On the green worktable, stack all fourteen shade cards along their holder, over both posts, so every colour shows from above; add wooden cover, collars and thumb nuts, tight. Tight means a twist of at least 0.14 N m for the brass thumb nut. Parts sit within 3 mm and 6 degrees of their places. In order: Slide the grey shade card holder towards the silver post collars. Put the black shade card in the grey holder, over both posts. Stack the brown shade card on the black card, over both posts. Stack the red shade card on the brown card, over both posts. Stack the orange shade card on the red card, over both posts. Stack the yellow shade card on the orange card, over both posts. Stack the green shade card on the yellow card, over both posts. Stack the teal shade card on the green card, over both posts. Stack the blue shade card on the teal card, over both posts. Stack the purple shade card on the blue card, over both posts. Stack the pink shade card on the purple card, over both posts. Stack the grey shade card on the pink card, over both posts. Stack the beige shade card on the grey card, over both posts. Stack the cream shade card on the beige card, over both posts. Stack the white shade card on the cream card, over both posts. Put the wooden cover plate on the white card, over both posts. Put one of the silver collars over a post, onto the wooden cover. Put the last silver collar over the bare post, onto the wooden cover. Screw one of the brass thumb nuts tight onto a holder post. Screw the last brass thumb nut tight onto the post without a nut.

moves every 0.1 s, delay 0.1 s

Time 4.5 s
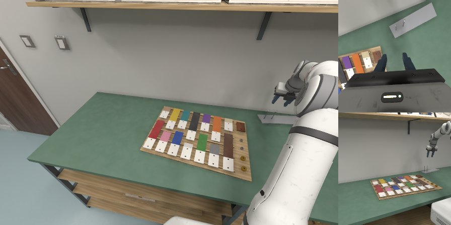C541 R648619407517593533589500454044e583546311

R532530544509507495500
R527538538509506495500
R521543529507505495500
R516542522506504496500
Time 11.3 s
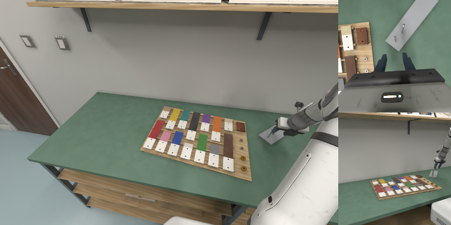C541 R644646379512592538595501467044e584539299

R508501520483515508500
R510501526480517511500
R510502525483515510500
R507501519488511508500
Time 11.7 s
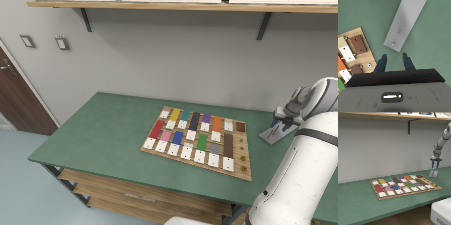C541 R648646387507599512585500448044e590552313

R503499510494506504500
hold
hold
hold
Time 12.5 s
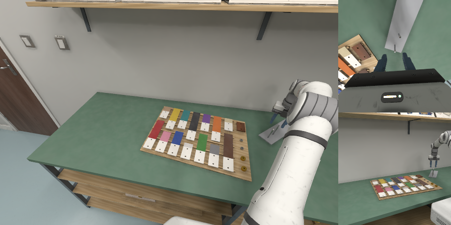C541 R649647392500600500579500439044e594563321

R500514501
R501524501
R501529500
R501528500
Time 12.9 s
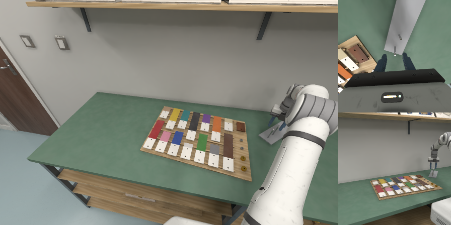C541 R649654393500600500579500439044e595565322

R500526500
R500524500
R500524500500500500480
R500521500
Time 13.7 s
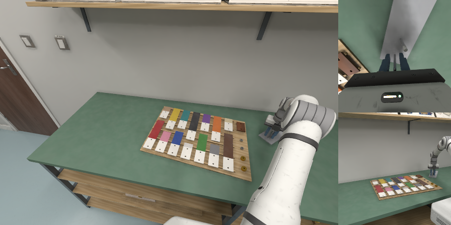C541 R650672392500600500579500439024e598573325

R500500500500500500476
R500500500
hold
hold
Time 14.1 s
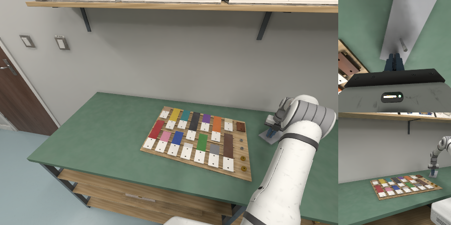C541 R650672392500600500579500439006e598573325

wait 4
R500498500
hold
hold
R498498496
R496498492500501501500
R494498485
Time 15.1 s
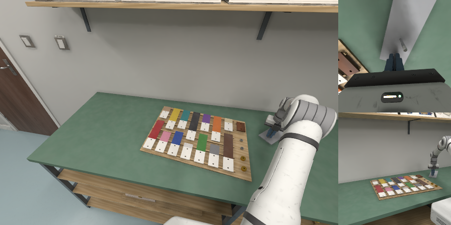C541 R649672392500600500579500439006e597573324

R492499480500501500500
R489499476500501500500
R487499472500502501500
R486499468500502501500
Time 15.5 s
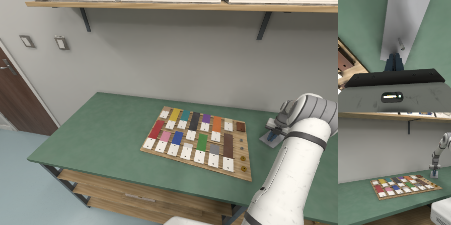C541 R647671384501600500578499438006e596566321

R485499465500502501500
R484499464
R484499465499502501500
R484499465500503501500
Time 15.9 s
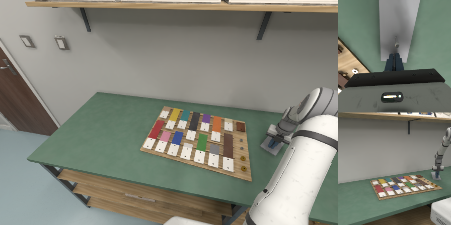C541 R642672372501600500577500436006e593557314

R485499465
R486499466499502501500
R488499469499503500500
R488499473
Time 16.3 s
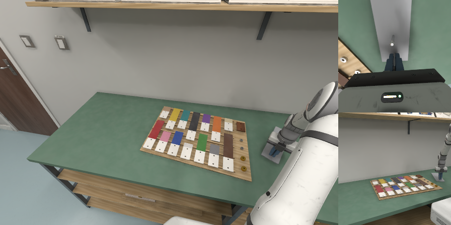C541 R637672359500600500575500434005e591549308

R489498476500501501500
R492499482500501501500
R493499487
R495499492500501500500
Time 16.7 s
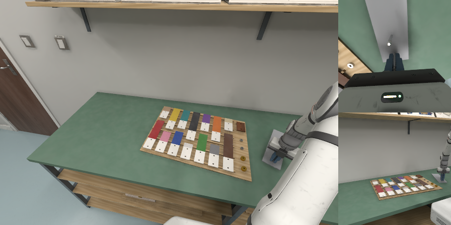C541 R634671351500600500573500432006e589545304

hold
hold
R498499497500500501500
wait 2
R500499499500500500500
hold
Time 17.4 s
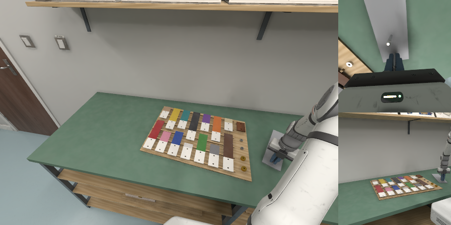C541 R633671350500600500573500431006e589544303

hold
hold
R500499499500500500530
hold
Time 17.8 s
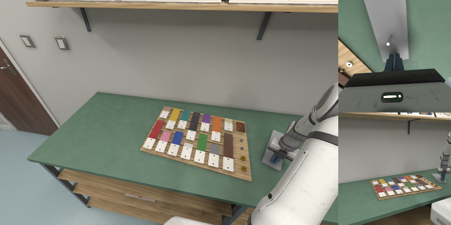C541 R633671350500600500573500431006e589544303

hold
hold
hold
hold
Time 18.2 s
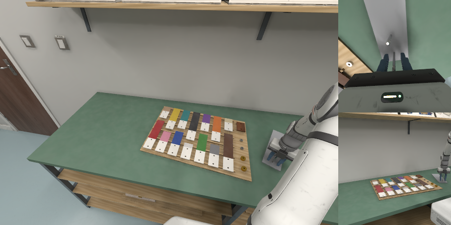C541 R633671350500600500573500431036e589544303

hold
hold
R499491499
R499480499
R499464499
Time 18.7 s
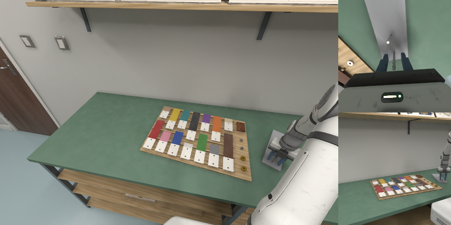C541 R633669350500600500573500431036e588543302

R496454501500499501528
R481457508500497501500
R464470515500495500500
R451486522500493500500
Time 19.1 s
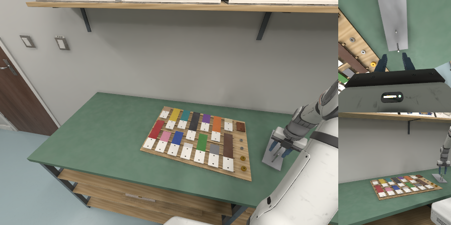C541 R627652352500600500575500433047e581536297

R445497525500493500500
R442502526500493501500
R441503526500492501500
R442503526500492500500
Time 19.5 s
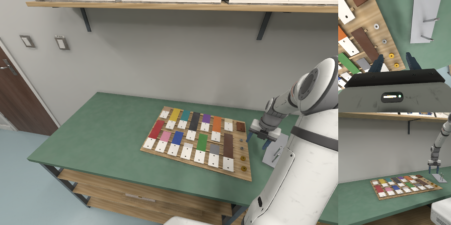C541 R604650363500600500581500442064e569532298

R442503526500492500500
R442503526500491501500
R442503526500491501500
R442503526501492501500
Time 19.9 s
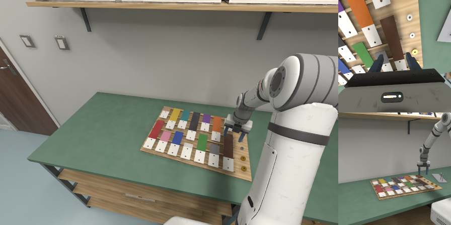C541 R579651374500600500588499453064e559533304

R442503526501493501500
R442504526500493501500
R443507526500493501500
R447511525500493500500
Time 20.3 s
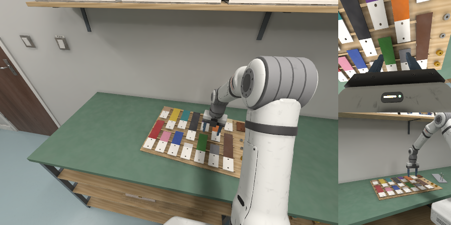C541 R554653385500600500593500463064e549536310

R453514522500495500500
R465514516501497501500
R478510510501498501500
R490505504
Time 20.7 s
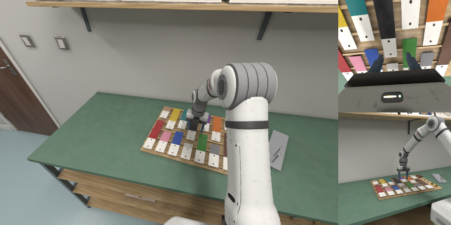C541 R536659393500600500595500469064e540542318

hold
hold
R501499500
hold
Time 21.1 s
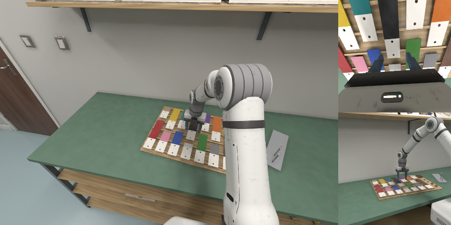C541 R534660394500600500595500470064e539543320

hold
hold
R499506502
R498513504
R498520505
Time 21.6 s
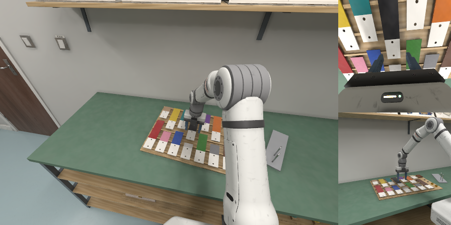C541 R534661395500600500595500470064e539543321

R499523504500500500494
R499521502
R499517501
R500509500
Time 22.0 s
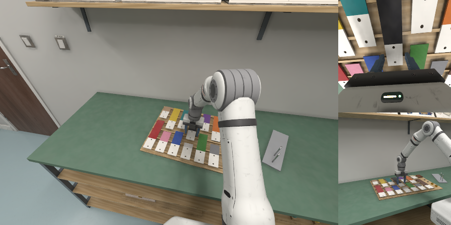C541 R533670396500600500595500470058e538548326

hold
hold
R500499500500500500480
hold
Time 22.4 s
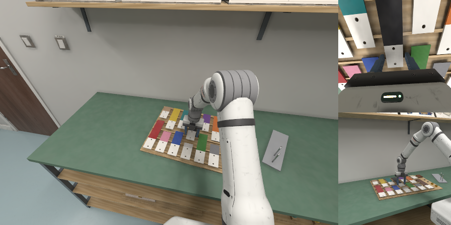C541 R533672396500600500595500470058e538550327

hold
hold
hold
hold
R500492500
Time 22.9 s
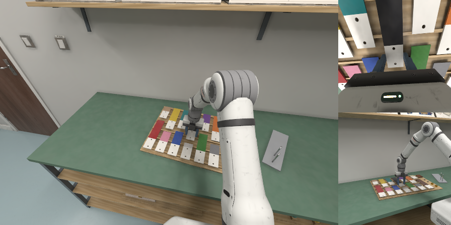C541 R533672396500600500595500470049e538550327

R500481500
R501465499500501500500
R504454498500503500500
R519453494500505500500
